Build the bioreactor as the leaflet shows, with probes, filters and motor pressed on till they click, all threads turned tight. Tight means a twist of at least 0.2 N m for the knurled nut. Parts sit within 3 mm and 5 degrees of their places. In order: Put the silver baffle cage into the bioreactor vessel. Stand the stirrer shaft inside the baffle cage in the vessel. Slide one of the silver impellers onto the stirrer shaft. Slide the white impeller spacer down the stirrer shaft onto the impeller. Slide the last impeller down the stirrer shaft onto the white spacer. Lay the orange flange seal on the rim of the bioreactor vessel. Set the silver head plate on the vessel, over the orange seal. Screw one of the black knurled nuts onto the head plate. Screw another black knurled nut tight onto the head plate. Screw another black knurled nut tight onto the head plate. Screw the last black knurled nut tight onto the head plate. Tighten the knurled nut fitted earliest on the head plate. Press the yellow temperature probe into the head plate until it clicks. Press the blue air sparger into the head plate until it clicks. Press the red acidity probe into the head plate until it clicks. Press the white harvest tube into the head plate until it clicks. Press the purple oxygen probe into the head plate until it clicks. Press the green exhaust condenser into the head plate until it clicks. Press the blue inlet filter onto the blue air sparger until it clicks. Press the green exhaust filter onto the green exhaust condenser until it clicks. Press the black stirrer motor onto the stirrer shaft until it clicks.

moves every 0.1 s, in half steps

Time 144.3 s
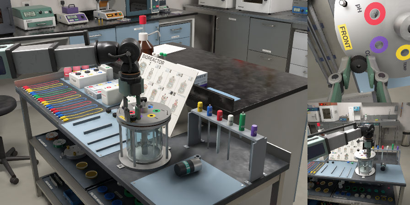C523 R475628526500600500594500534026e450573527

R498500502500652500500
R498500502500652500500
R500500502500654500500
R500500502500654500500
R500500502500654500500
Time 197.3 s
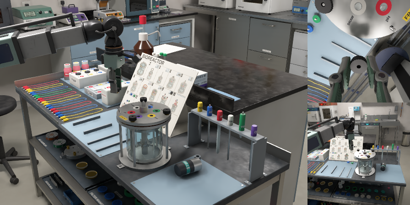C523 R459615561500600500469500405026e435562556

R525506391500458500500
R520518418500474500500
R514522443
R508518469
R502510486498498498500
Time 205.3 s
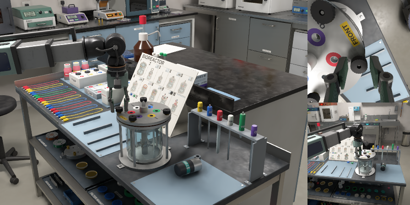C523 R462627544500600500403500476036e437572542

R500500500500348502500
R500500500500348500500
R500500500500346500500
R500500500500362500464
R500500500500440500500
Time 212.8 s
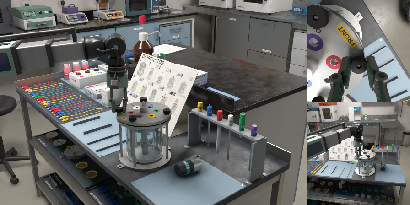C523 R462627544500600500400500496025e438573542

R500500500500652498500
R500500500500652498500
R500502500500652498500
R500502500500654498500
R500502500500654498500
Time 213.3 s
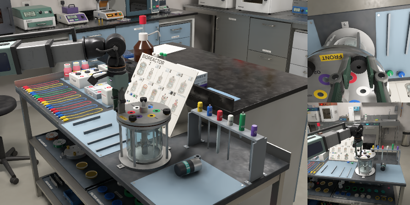C523 R462628544500600500456500590025e437573542

R500502500498654498500
R500500500498654500500
R500500500500652500500
R500500500500652500500
R500500500500652500500
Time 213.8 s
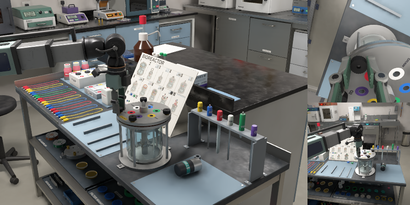C523 R462628544500600500546500589025e437573542

R500500500500654500500
R500500500500654500500
R500500500500654500500
R500500500500654500500
R500500500500654500500
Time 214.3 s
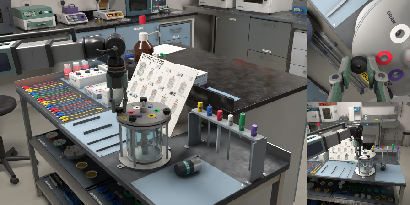C523 R462628544500600500600500504025e437573542

R500500500500652500500
R500500500500652500500
R500500500500652500500
R500500500500646500500
R500500500500608500500
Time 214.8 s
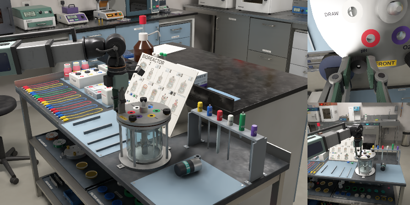C523 R462628544500600500546500411025e437573542

hold
hold
hold
R500500500500502500500
hold
hold
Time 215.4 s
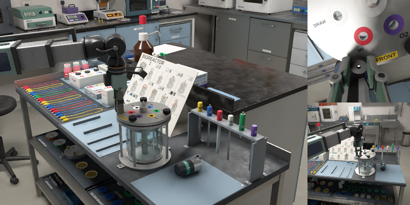C523 R462628544500600500530500404025e437573542

R500500500500454500511
R500500500500408500500
R500500500500368500500
R500500500500354500500
R500500500500348500500
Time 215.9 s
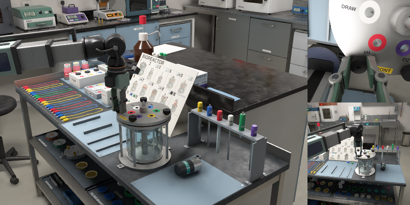C523 R462628544500600500583500444026e437573542

R500500500500346500500
R500500500500346500500
R500500500500346500500
R500500500500348500500
R500500500500348500500
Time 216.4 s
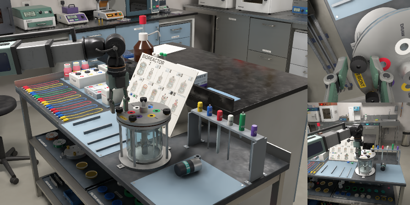C523 R462628544500600500590500544036e437573542

R500500500498348500500
R500500500498346500500
R500500500498346500500
R500500500500346502500
R500500500500348502500
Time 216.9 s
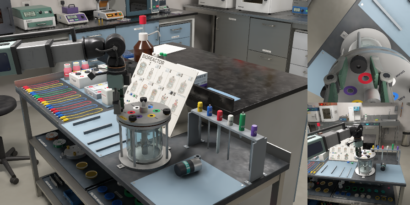C523 R462628544500600500517500599036e437573542

R500500500500348502500
R500500500500348500500
R500500500500346500500
R500500500500346500500
R500500500500346500500
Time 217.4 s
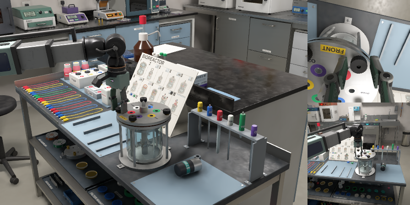C523 R462628544500600500417500556036e437573542

R500500500500348500500
R500500500500348500500
R500500500500348500500
R500500500500346500500
R500500500500346500500
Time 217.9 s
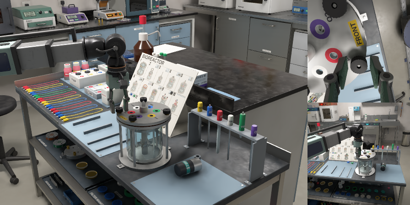C523 R462628544500600500410500456036e437573542

R500500500500346500500
R500500500500348500500
R500500500500362500464
R500500500500440500500
R500502500500530500500
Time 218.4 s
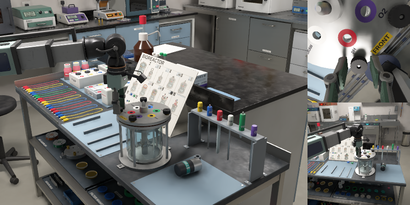C523 R462628544500600500472500404036e437573542

R500502500500604500500
R500500500500638500500
R500500500500650500500
R500500500500652500500
R500500500500652498500
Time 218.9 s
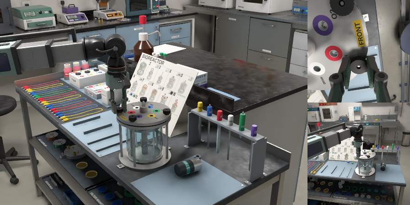C523 R462628544500600500406500466025e437573542

R500500500500652500500
R500500500500654500500
R500500500500654500500
R500500500500654500500
R500500500500652500500
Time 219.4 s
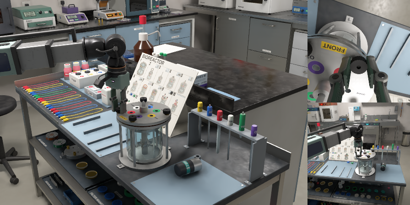C523 R462628544500600500423500564025e437573542

R500500500500652500500
R500500500498654500500
R500500500498654500500
R500500500498654500500
R500500500498652500500
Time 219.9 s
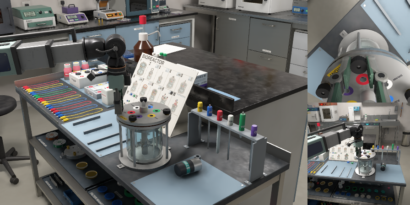C523 R462628544500600500517500599025e437573542

R500500500498652500500
R500500500498654500500
R500500500500654500500
R500500500500654500500
R500500500500652500500
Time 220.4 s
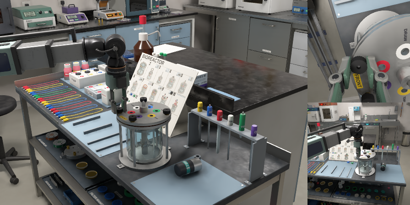C523 R462628544500600500594500535025e437573542

R500500500500652500500
R500500500500654500500
R500500500500654500500
R500500500500654500500
R500500500500652500500
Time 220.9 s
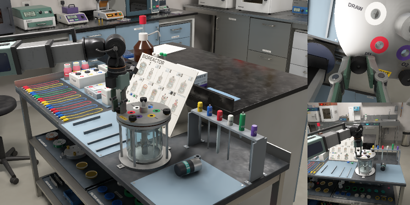C523 R462628544500600500577500436025e437573542

R500500500500646500500
R500500500500606500500
R500500500500562500500
hold
hold
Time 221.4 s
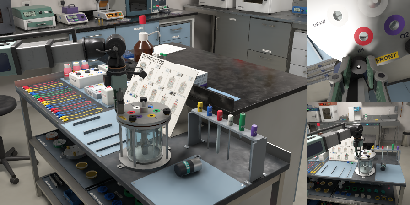C523 R462628544500600499530500405025e437573542

hold
hold
R500500500500454500511
R500500500500408500500
R500500500500368500500
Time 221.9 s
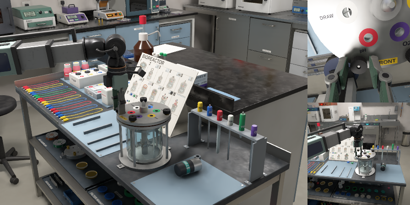C523 R462628544500600499554499416036e437573542

R500500500500354500500
R500500500500350500500
R500500500500350500500
R500500500500350502500
R500500500500348502500
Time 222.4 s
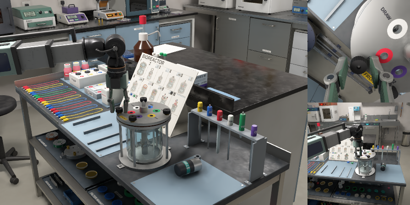C523 R462628544500600500600500502036e437573542

R500500500500348502500
R500500500500348500500
R500500500500348500500
R500500500500348500500
R500500500500348500500
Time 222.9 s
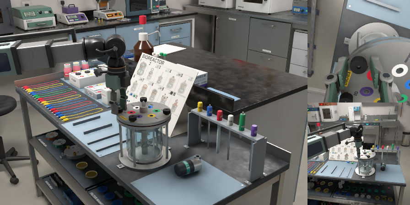C523 R462628544500600500549500587036e437573542

R500500500500350500500
R500500500500350500500
R500500500500364500464
R500500500500440500500
R500500500500530500500
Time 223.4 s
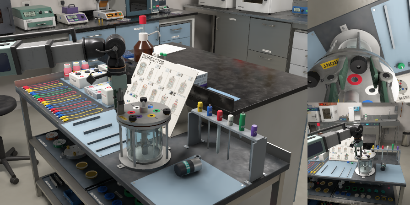C523 R462628544500600500470500595030e437573542

R500500500500602500500
R500500500500636500500
R500500500500648500500
R500500500500652500500
R500500500500652500500
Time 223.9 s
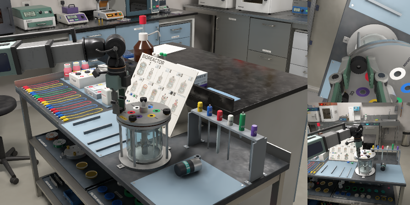C523 R462628544500600500558500582025e437573542

R500500500500652500500
R500500500500652500500
R500500500500652500500
R500500500500652500500
R500500500500652500500
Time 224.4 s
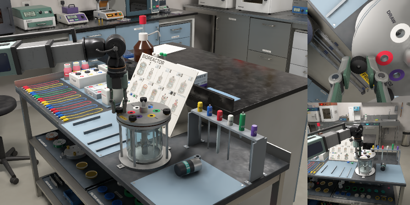C523 R462628544500600500600500492025e437573542

R500500500500652498500
R500500500500652498500
R500500500500650498500
R500500500500644498500
R500500500500606498500
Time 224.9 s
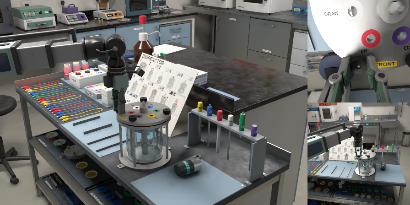C523 R462628544500600500547500412025e437573542

R500500500500500500500
hold
hold
hold
hold
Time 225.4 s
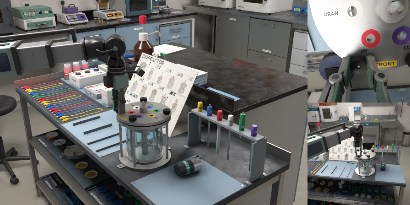C523 R462628544500600500554500416025e437573542

R500500500500502500500
R500500500500518500500
R500500500500536500500
R500500500500538500500
hold
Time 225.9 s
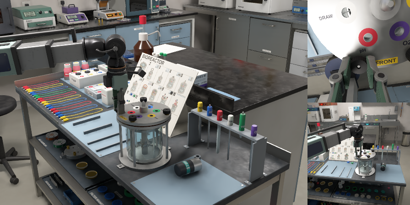C523 R462628544500600500545500411025e437573542

hold
hold
hold
R500500500500506500516
hold
hold
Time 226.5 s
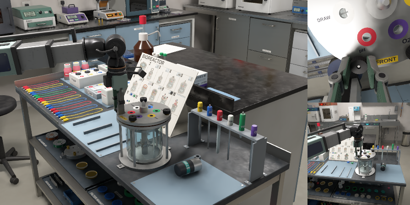C523 R462628544500600500540500409034e437573542

hold
hold
hold
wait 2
R500484500
R500470500500498500500
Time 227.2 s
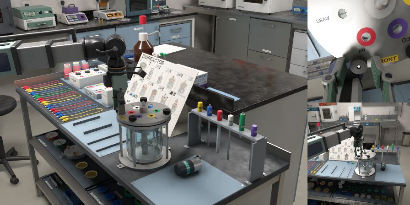C523 R462628544500600500539500408041e437573542

R500458502500492500500
R502456502500482500500
R505462503500462500500
R505466505500442500500
R507470509500424500500
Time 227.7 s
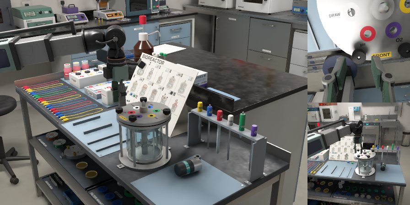C523 R462620544500600500554500416041e438566542

R510472513500412500500
R514472516500406500500
R517476518500404500500
R517478520500402500500
R519480521500402500500
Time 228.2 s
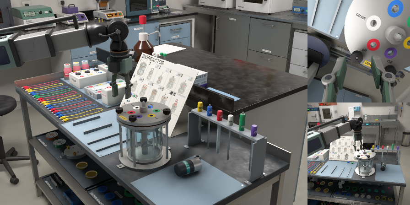C523 R465615547500600500593500463041e440562545

R520482523500402500500
R522484523500402500500
R522486525500402500500
R522488525500402500503
R522492527500402500500
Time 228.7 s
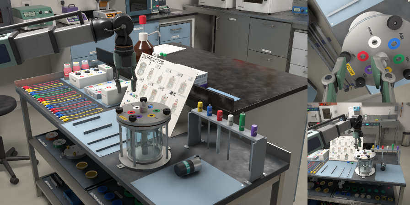C523 R469611552500600500596500530041e445559549

R524494527500402500500
R524496525500402500500
R524498525500402500500
R522500525500402500500
R522502527500402500500
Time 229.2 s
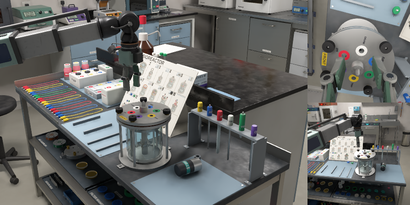C523 R474611557500600500556500583044e449558553

R522504527500402500500
R524506527500402500500
R524510525500402500500
R522512525500402500500
R522516523500402500500
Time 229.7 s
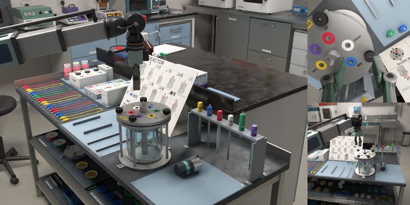C523 R478612562500600500499500600044e454559558

R520518523500402500500
R519522521500402500500
R517522520500406500500
R514522516500414500500
R512520512500428500500
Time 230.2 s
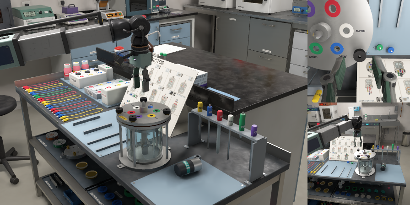C523 R482616567500600500433500574044e458562562

R510522511500446500500
R507524509500464500500
R505520505500480500500
hold
hold
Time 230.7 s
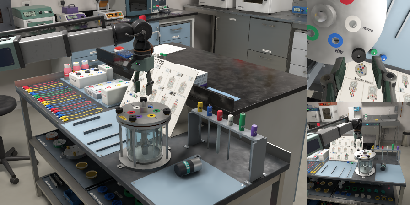C523 R484620568500600500416500554044e459566563

hold
hold
R500516500
R500530500
R500542500
R500544502
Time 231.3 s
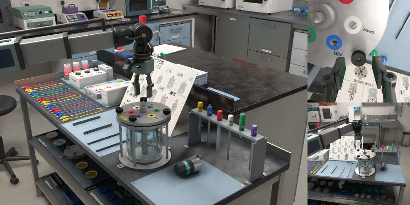C523 R484624568500600500416500554044e459569563

R500532500
hold
R500506500
R500500500500500500460
R500500500500500500460
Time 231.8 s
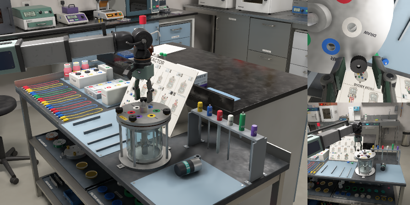C523 R483628568500600500416500554044e459573563

R500500500500500500460
R500500500500500500468
hold
hold
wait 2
R500500500500546500500
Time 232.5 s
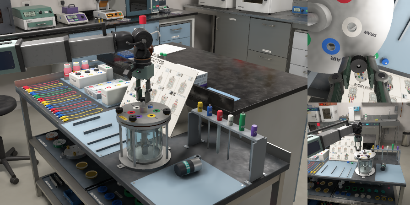C523 R484628568500600500416500554026e459572563

R500500500500592500500
R500500500500630500500
R500500500500644500500
R500500500500650500500
R500500500500652500500
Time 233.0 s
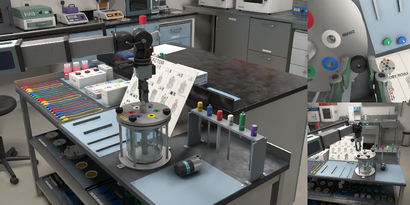C523 R484628568500600500478500597026e459572563

R500500500500652500500
R500500500500650500500
R500500500500650500500
R500500500500650500500
R500500500500652500500
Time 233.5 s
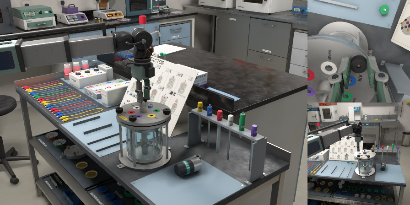C523 R484628568500600500572500569026e459573563

R500500500500652500500
R500500500500652500500
R500500500500648500500
R500500500500464500500
hold
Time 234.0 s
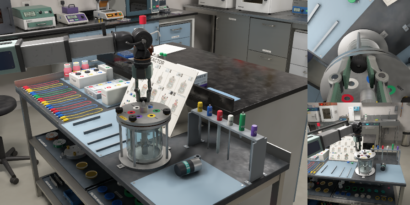C523 R483628568500600500599500484026e459573563

hold
hold
hold
R500500500500512500500
R500500500500532500500
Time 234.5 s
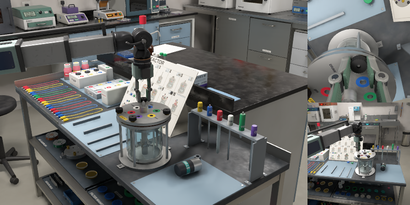C523 R483628568500600500595500530026e459573563

R500500500500534500500
hold
R500500500500510500500
hold
hold
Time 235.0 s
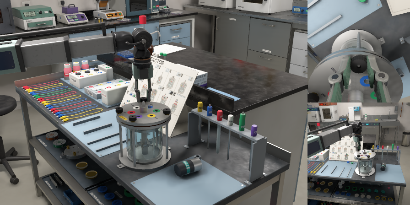C523 R483628568500600500599500514026e459573563

hold
R500500500500520500500
R500500500500536500500
R500500500500536500500
hold
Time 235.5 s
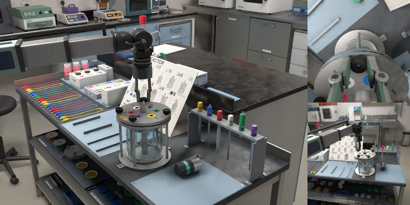C523 R483628568500600500600500501026e459573563

hold
hold
hold
R500500500500520500500
R500500500500536500500
R500500500500536500500
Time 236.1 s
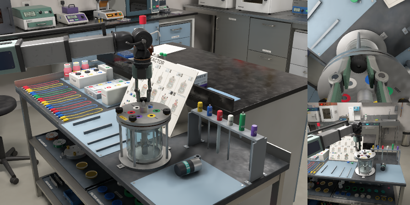C523 R483628568500600500599500490026e459573563

R500500500500524500500
hold
hold
hold
hold
